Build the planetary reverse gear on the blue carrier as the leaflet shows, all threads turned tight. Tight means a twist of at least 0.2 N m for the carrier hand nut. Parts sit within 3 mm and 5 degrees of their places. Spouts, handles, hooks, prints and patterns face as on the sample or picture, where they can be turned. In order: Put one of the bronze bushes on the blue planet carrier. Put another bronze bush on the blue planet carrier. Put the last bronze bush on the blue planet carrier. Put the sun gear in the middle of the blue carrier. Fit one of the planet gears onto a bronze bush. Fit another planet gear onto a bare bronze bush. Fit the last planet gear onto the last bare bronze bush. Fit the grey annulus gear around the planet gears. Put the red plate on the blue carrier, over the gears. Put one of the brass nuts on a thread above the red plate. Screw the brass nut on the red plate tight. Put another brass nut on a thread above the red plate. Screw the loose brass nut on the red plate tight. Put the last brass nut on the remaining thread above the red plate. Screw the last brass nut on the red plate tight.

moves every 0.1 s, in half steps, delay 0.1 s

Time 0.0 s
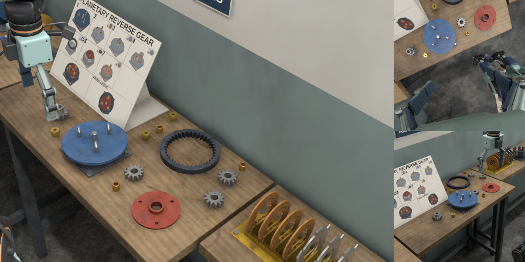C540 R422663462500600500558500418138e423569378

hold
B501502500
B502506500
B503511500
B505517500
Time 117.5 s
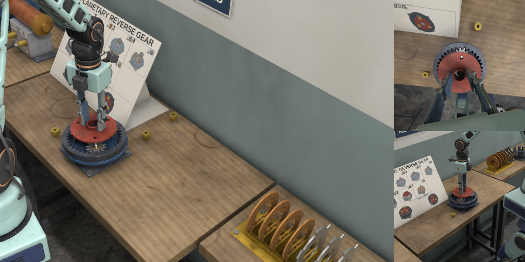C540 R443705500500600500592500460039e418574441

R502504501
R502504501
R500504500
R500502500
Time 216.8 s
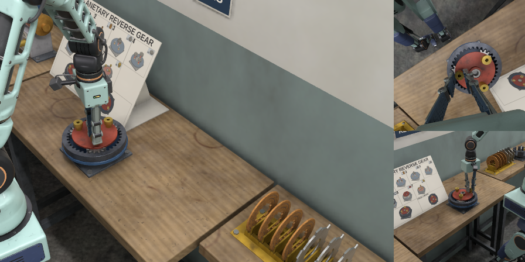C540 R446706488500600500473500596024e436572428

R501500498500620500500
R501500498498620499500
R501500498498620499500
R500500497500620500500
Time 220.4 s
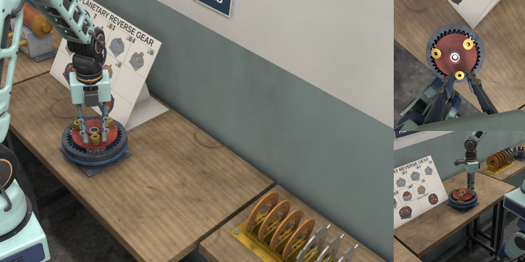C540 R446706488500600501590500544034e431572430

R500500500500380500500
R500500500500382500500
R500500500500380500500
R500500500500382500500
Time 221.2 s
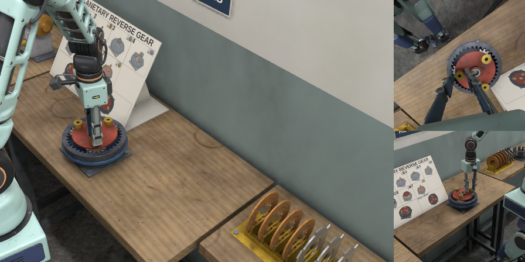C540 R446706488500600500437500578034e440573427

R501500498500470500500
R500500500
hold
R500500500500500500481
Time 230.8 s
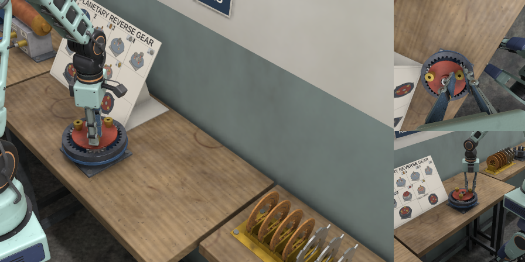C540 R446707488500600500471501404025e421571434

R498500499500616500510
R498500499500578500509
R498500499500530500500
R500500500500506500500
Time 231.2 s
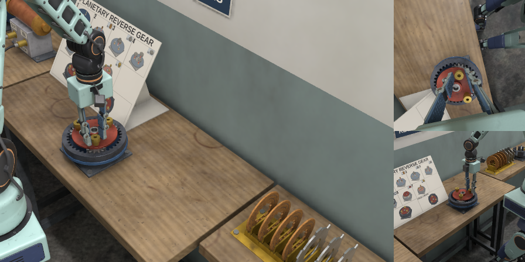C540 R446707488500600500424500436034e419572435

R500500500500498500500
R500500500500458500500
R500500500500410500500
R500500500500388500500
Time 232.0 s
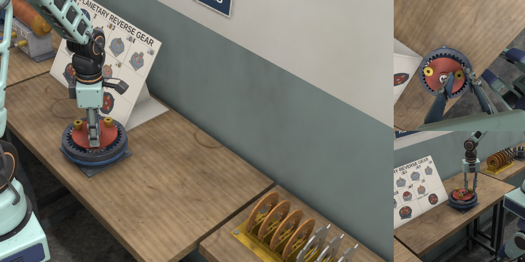C540 R446707488500600501534500406034e424571433

R500500500499382502500
R500500500500380500500
R500500500500382500500
R500500500500382500500
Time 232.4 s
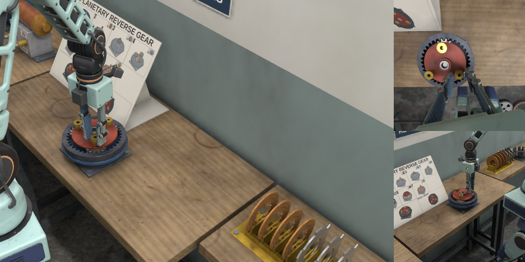C540 R446707488500600500595500468034e427572432

R502500501500382500500
R500500500500382500500
R500500500500380500500
R500500500500382500500
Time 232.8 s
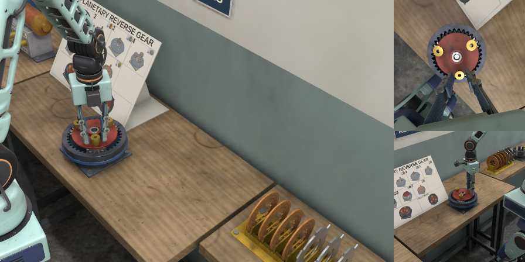C540 R446707488500600500584500554034e431572430

R500500500500382500500e514502495
R500502500500380500500
R500502500500382500500
R500500500499382502500
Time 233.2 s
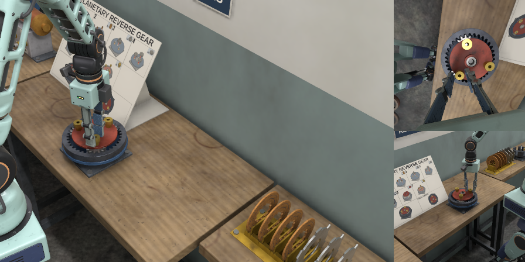C540 R446707488500600500499500600034e435572429

R500498500499382502500
R500500500500382500500
R500500500502384501500
R500500500502422501500
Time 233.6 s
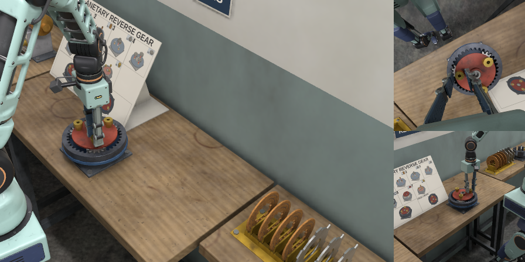C540 R446707488500600500429500570034e441574427

R500500500500470500500
hold
hold
R500500500500500500481
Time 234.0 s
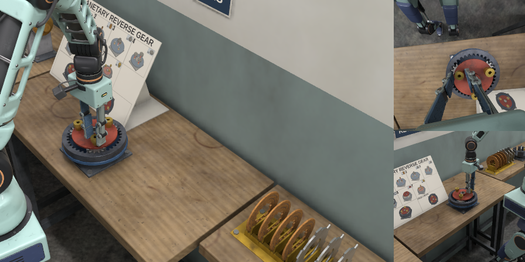C540 R446707488500600500420500560034e442574426

hold
hold
hold
hold
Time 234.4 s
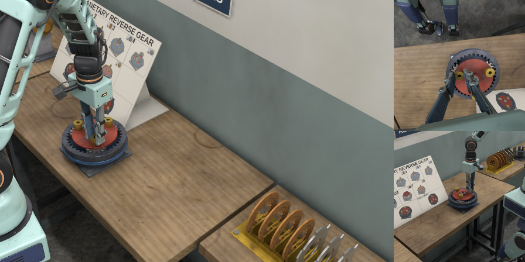C540 R446707488500600500420500560025e442574427

hold
R500500500500504500500
R500500500500542500500
R500500500500588500500
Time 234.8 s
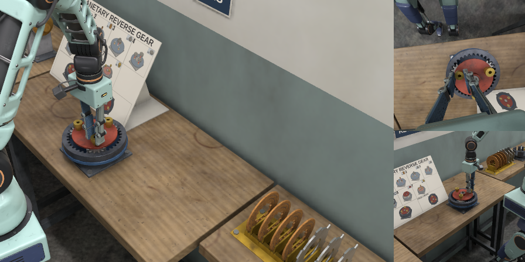C540 R446707488500600500428500569025e441574427

R500500500500614500500
R500500500500618500500
R500500500500618500500
R501500498500618500500
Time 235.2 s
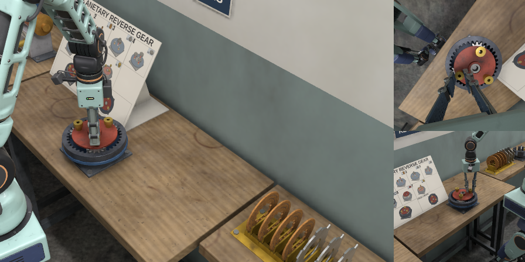C540 R446707488500600500506500600025e435573429

R501500498500620500500
R500500497500620500500
R500500497500620500500
R500500497498620499500
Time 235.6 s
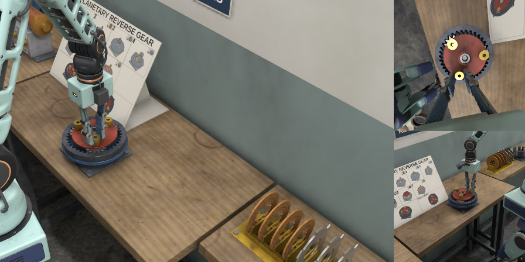C540 R446707488500600500582500557025e431572430

R500500497498620499500
R500500497500618500500
R500500497500616500500
R500500497500618500500
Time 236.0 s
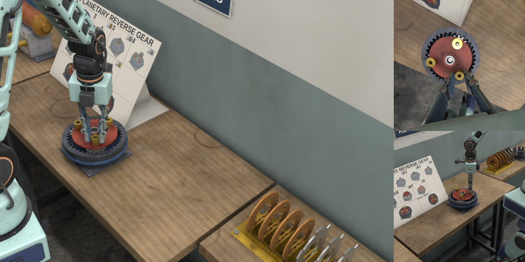C540 R446707488500600501596500471025e427572432

R498500496498618499500
R498500496499618502500
R498500496499620502500
R497500498499620502500
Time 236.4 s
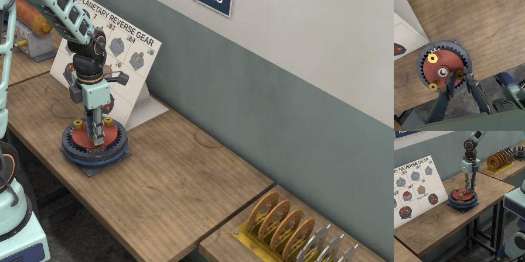C540 R446707488500600501526501403025e424571433

R497500498500618500500
R497500498500618500500
R497500498499618502500
R498500499499618502500
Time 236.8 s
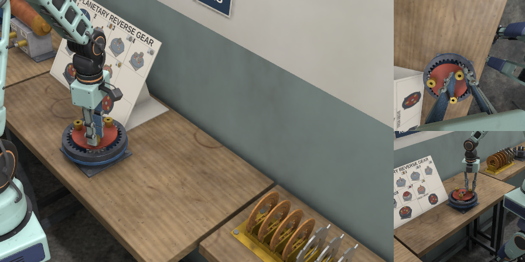C540 R446707488500600500441500419025e420572435

R498500499500618500500
R498500499500618500500
R498500499500618500500
R498500499499618502500
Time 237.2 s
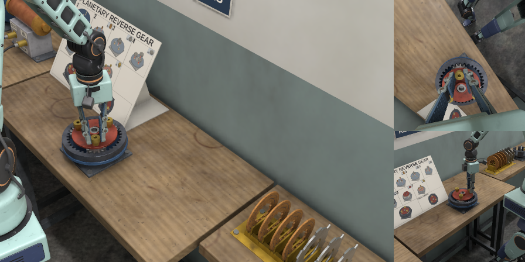C540 R446707488500600500400500495025e417572436

R498500499499598502500
R500500500500572500500e480504510
R499500502500560500500e473506513
R500502500500558500500e460510520
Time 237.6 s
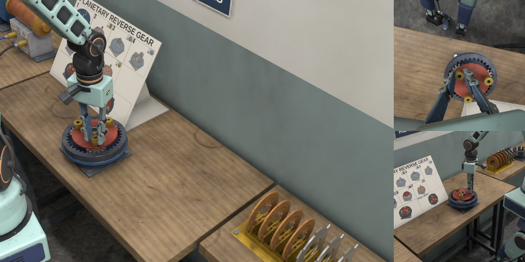C540 R446707488500600500412499547025e412573439

R500502500500546500510e452512524
R500500500498524499508
hold
hold
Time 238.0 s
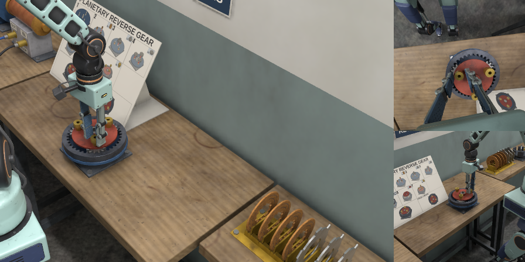C540 R446707488500600500421500561034e406574442

R500498500500476500500e493500500
R500490500500430500500
R500484500500396500500
R500484500500382500500
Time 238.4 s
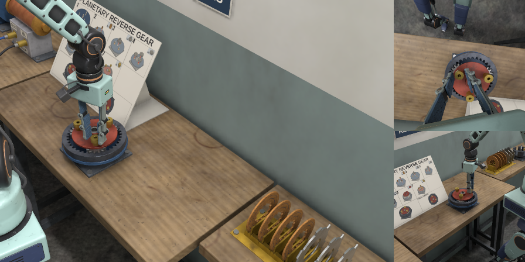C540 R446705488500600500402500519034e408573439

R500490500500382500479
R500496500500382500500
R500498500502382501500
R500500500500380500500
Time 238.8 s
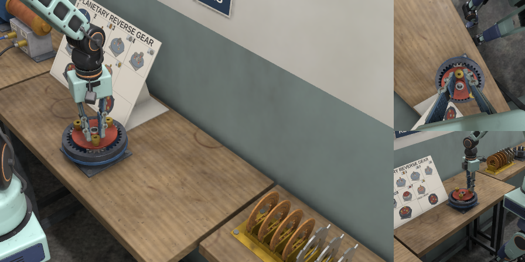C540 R446704488500600500424500435013e413571435

R500502500500380500500
R500504500500382500500
R500504500500404500500
R500502500499450502500
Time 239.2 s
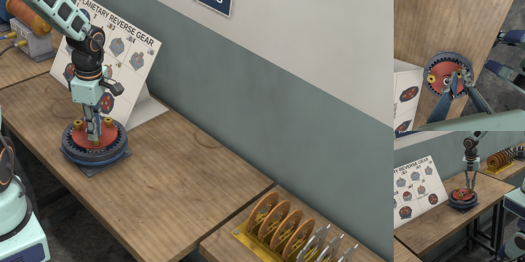C540 R446704488500600500496500400013e416571434

hold
hold
hold
R500506500500512500500
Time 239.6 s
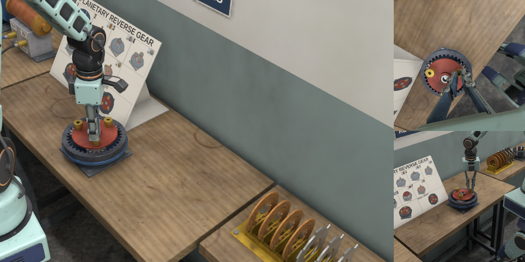C540 R446705488500600500502500400013e417571434

R500512500500528500500
R500516500500554500500
R501520498500580500500
R501522498498592499500
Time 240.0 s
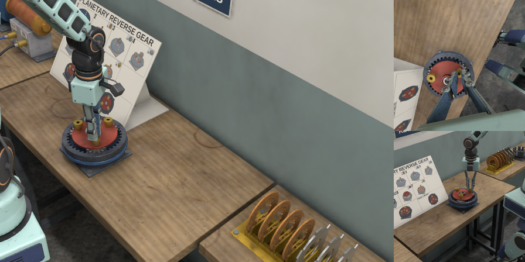C540 R446705488500600501466501406012e416571435

R498524499497594500500
R498522499499596502500
R498522499499596502500
R500524497500596500500
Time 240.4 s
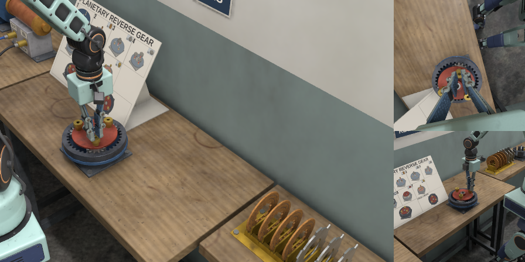C540 R446705488500600501414500449013e413572437

R500524497498596499500
R498524499497596500500
R500524500499568502500
R498524499500532500500
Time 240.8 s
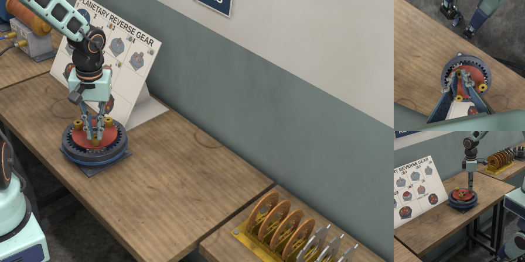C540 R446705488500600501400500509012e409573439

hold
hold
R500500500
R498498499497502500500
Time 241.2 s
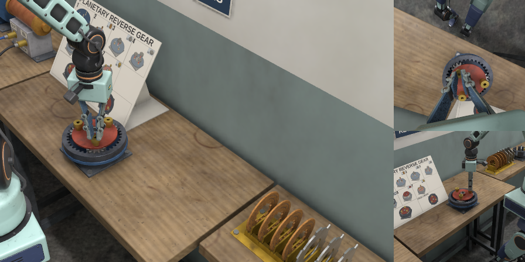C540 R446705488500600501401500512013e409573438

Re485502507
Re472506514
R500500500e464508518
Re463512520
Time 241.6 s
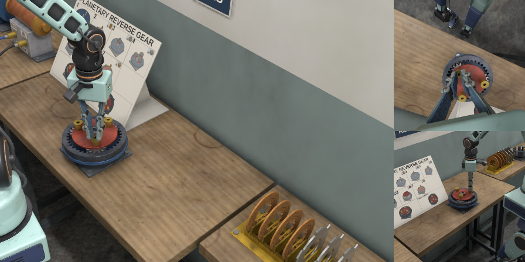C540 R446704488500600500401500513013e404574440

Re460514520
Re459516522
Re455520524
Re453524527
